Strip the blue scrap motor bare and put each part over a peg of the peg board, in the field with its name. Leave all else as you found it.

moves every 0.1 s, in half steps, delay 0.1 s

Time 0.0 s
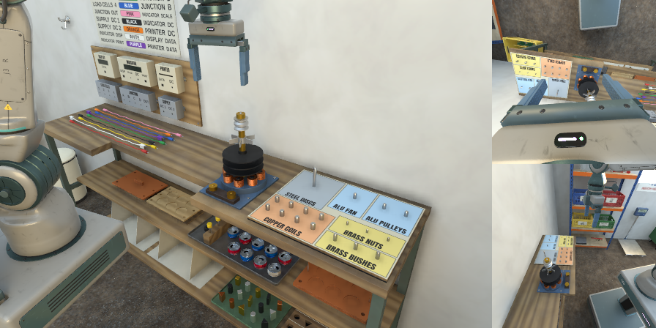C530 R482557449501600500409501541110e403497410

hold
B500500498
B500500492
B500500484
B500500475
R501500498 B500500467
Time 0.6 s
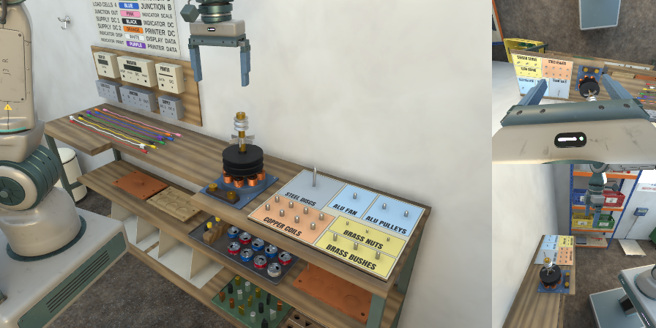C530 R483557446501600500409501542110e403497410

B500500460
B500500453
B500500447
R501500498 B500500441
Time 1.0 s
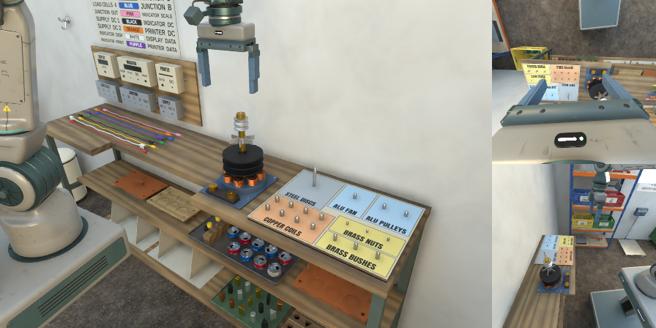C530 R488557434501600500415501552110e405497406

B500500435
B500500430
B500500426
B500500422
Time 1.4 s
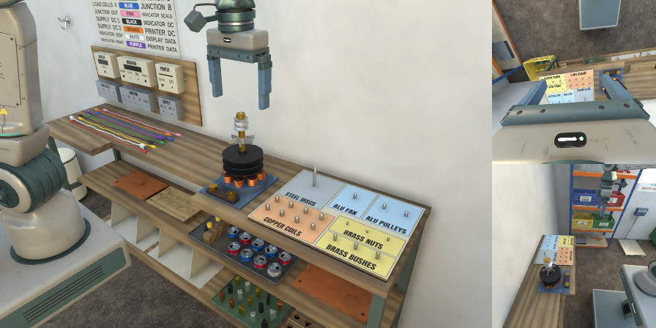C530 R495557408501600500428501569110e407497398

B500500419
B500500416
B500500415
B500500414
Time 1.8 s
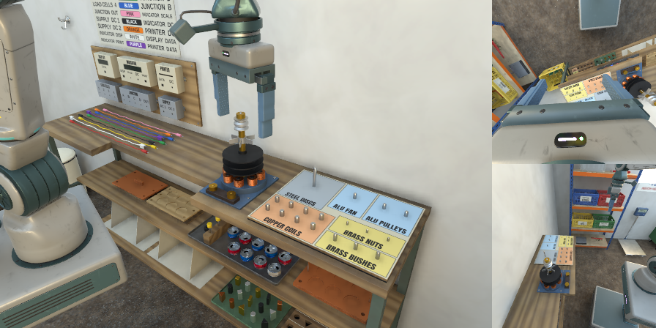C530 R496557383501600500444501583110e408497392

B500500414
B500500415
B500500416
B500500419
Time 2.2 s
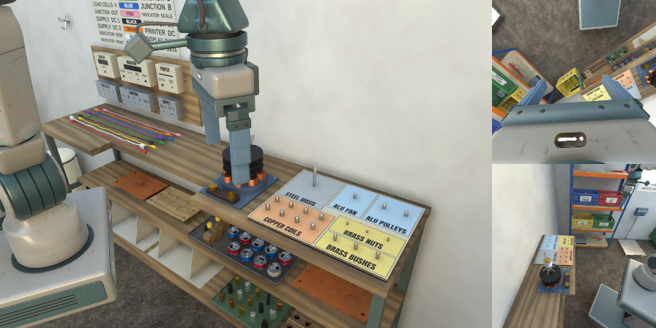C530 R489557352501600500467501594110e407497384

B500500422
B500500426
B500500430
B500500436
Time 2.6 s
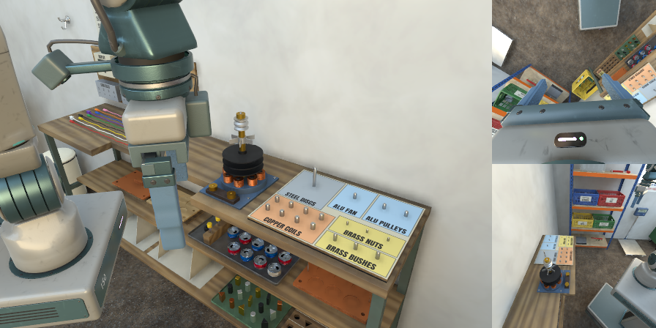C530 R475557324500600500492501600110e404497375

B500500442
B500500448
B500500454
B500500462
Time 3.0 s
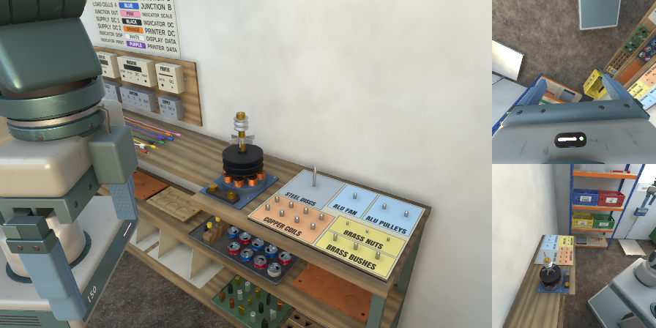C530 R463557308500600499509501600110e401497370

B500500470
R502500501 B500500477
B500500484
R501500503
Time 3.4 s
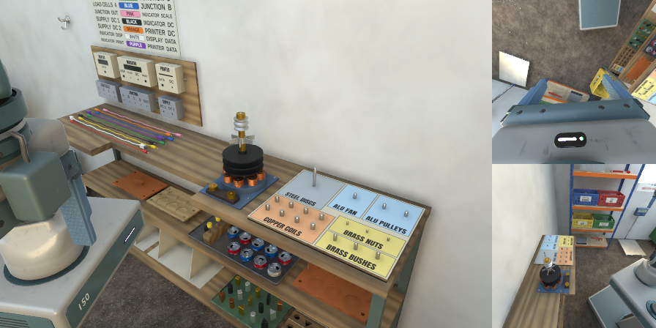C530 R455557301500600499517501598110e399497368

B504500504
B515500517
B528501533
R509502500 B541502548
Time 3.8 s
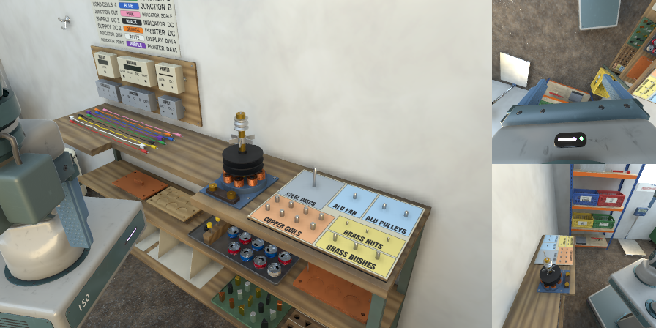C530 R458557302501600499517501599110e402497369

B551503559
R504500502 B558503565
B562504570
B563504572
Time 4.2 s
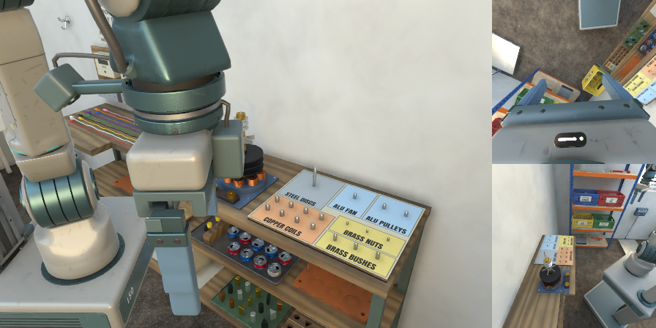C530 R493557314501600500500500600110e425497371

B562504570
B557504563
B550503555
B539502543
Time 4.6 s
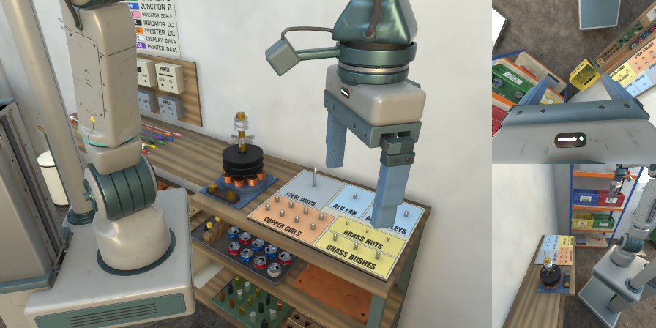C530 R533557339500600500479501598110e455497380

B527501529
B514501515
R496498496
hold
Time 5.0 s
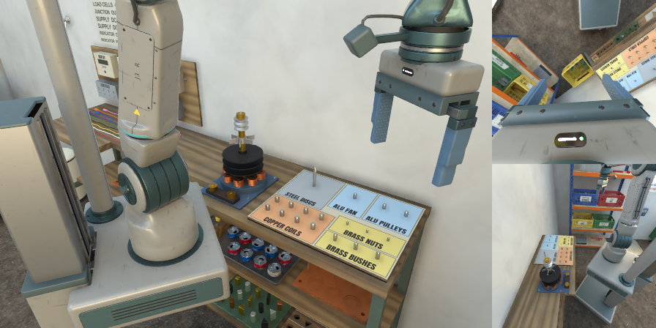C530 R550557353500600499470501595110e468497387

hold
hold
B500500500
hold
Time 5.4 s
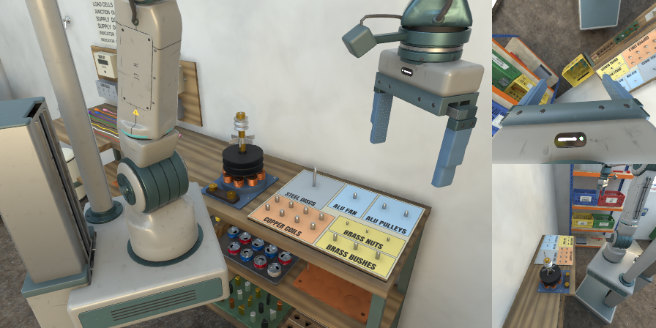C530 R549557352501600500470501595110e468497386

R503500504
R506498510
R509498518500502500500
R512498526
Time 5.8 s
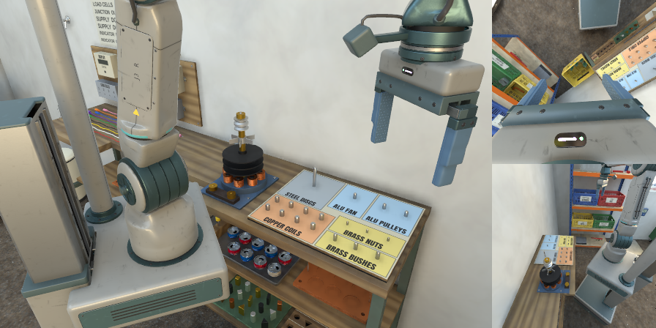C530 R550557353501600500470501595110e468497386

R517498533500502500500
R521496539500502500500
R522496546502504501500
R523494554502504501500e513500515
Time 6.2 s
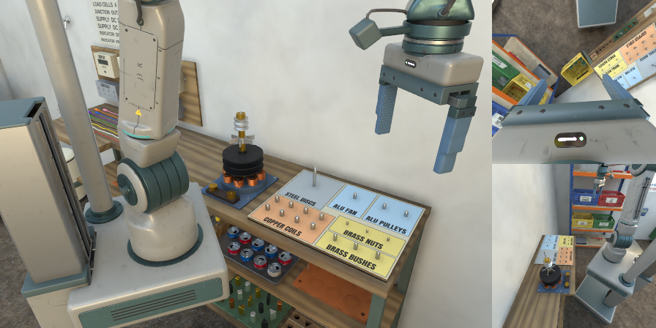C530 R553556360501600500472501596110e470498387

R524494563500504500500
R525494572500504500500
R523494576500506500500
R522494582502506501500e513502520
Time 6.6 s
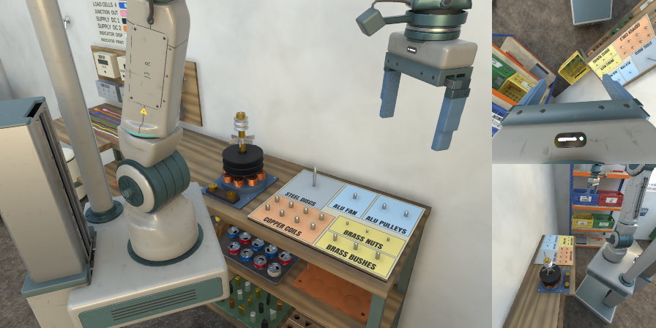C530 R558555373500600500475500597110e472498390

R520494590502506501500e514502525
R518492598500506500500e512502526
R512492602500506500500e510502525
R507492608502506501500e509502527
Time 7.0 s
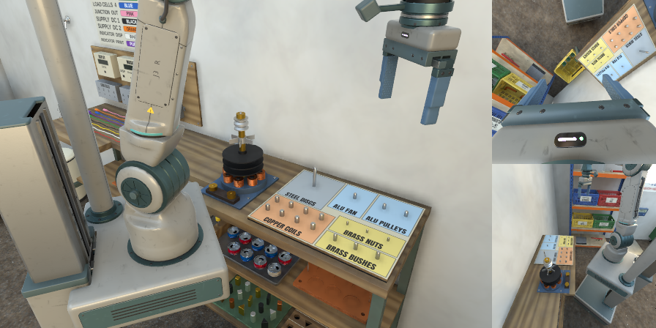C530 R563554392500600501480499598110e475498395

R502490613502508501500e510502529
R495490618502508501500e507502530
R487490621500506500500e504504533
R482490623500506500500e503504535
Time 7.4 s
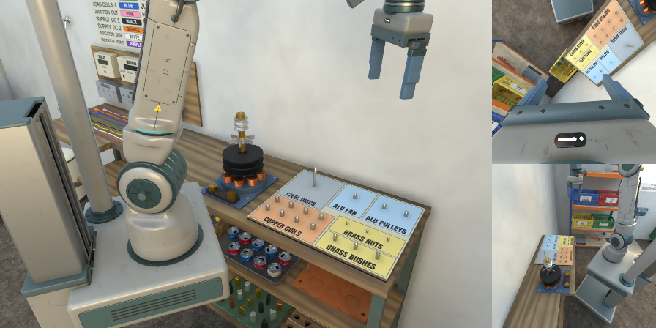C530 R563552416499600501485499599110e477499401

R476492622500508500500e502502537
R467492622502508501500e499502538
R459490620502506501500e496502536
R451490618500506500500e493502537
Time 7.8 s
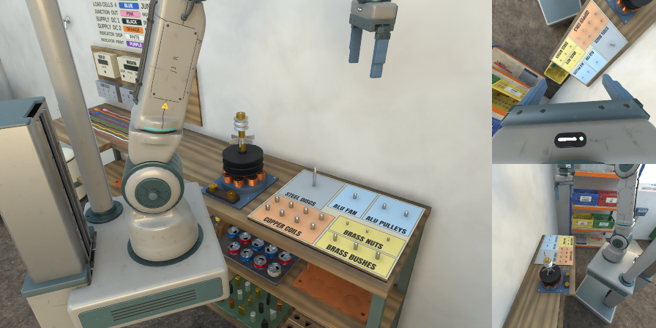C530 R558550443499600501490499600110e478499409

R443490615500508500500e490502538
R437490609499508502500e489502537
R433490605500506500500e487502536
R428490601500506500500e483502534
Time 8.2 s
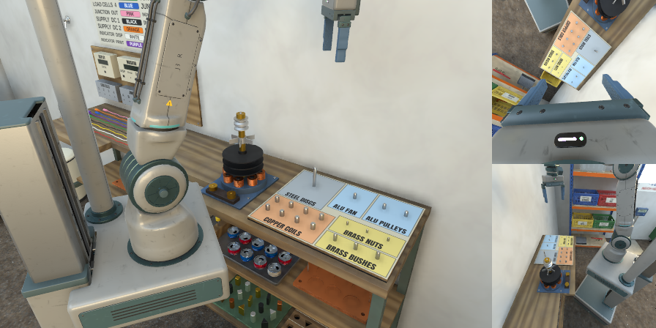C530 R546548467499600501496499600110e476500417

R423492593500506500500e481504533
R420492585500506500500e480502532
R420492576500506500500e477502529
R420490572500506500500e478502527
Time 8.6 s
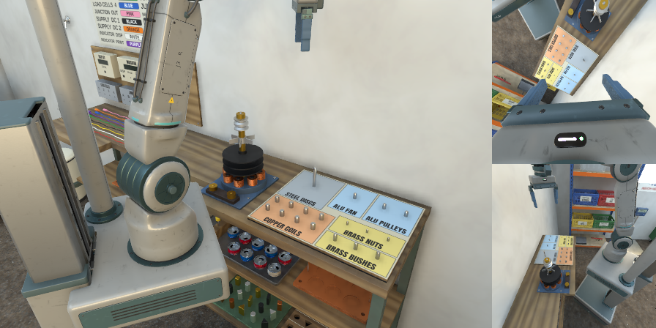C530 R530546488499600500501500600110e472500424

R422490564500504500500e477502524
R423492556500504500500e477502520
R424494550500504500500e478502518
R428494542500504500500e479502516
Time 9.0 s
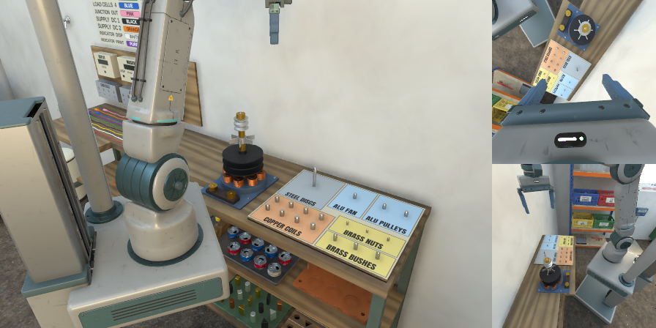C530 R513544502499600500504500600110e467501429

R435494537500504500500e480502514
R440494531500504500500e480502513
R445496526
R452496521500502500500
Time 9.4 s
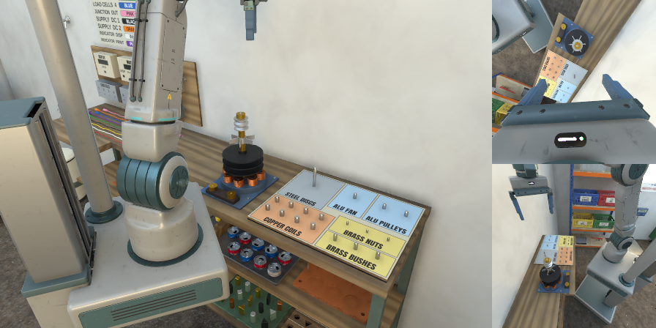C530 R499543510500600500508500600110e462501432

R461496516
R471496513500502500500
R480498508
R487498505
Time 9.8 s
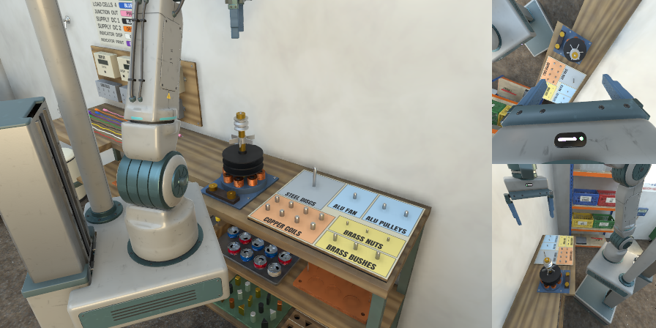C530 R490542514500600500509500600110e460501434

hold
hold
hold
R500502500
R500508500e494506499
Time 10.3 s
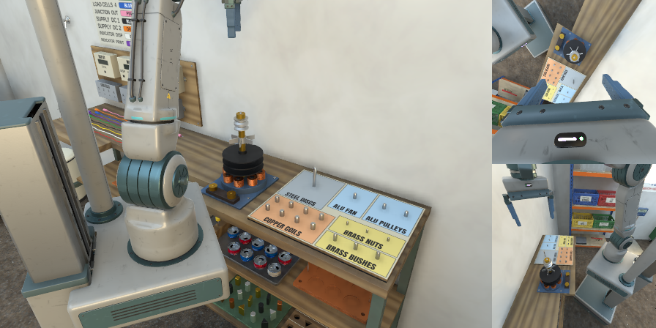C530 R488542515500600500509500600110e460501434

R500518500e493518501
R500530500e498532499
R501540498e501540498
R501548498e499542497
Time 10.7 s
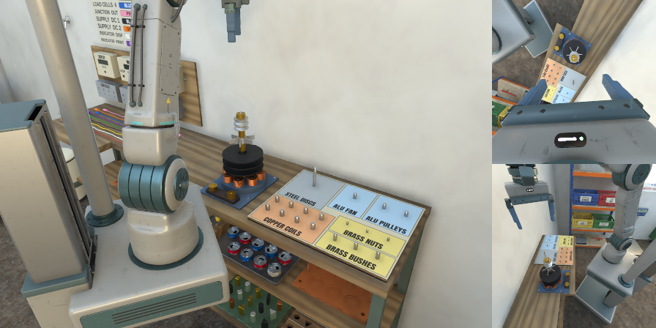C530 R488546515500600500509500600110e459505434

R500550500e499542497
R500548500e499540497
R501540498e498540499
R500538500e498540499
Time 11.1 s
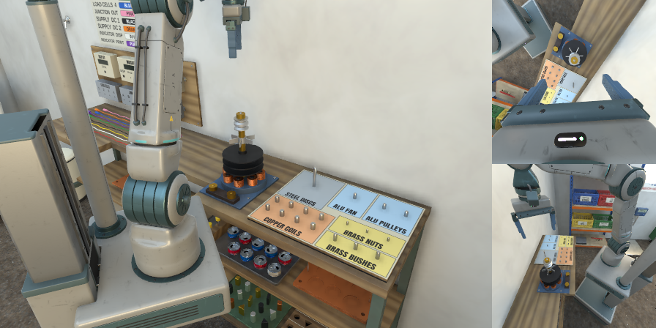C530 R488556515500600500509500600110e459514434

R500538500e500540500
R500540500e501540498
R501538498e501540498
R501540498e500540500
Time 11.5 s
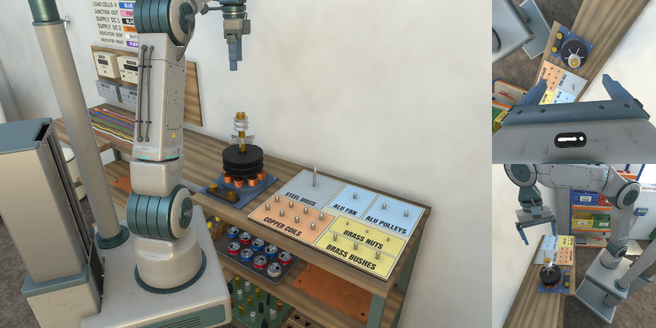C530 R488565515500600500509500600110e459522434

R500538500e500540500
R500540500e500540500
R500540500e500540500
R500540500e500540500
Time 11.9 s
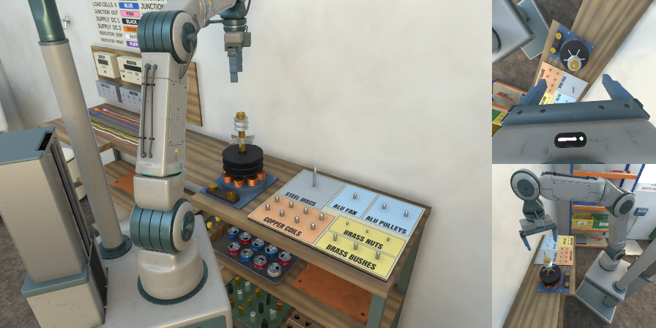C530 R488573515500600500509500600110e459531434

R500538500e500540500
R500536500e500540500
R500538500e500540500
R500540500e498540499
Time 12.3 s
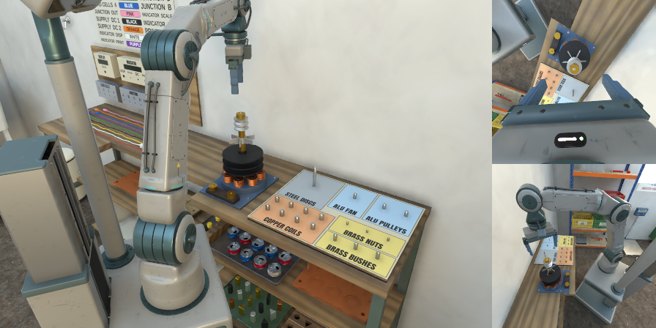C530 R488582515500600500509500600110e459539434

R501536498e500540500
R500524500e502540501
R500512500e502526501
hold
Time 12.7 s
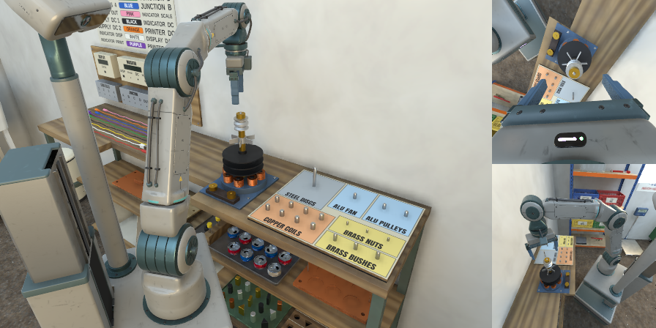C530 R488589515500600500509500600110e459548434

hold
hold
hold
hold
R501510498501500498460
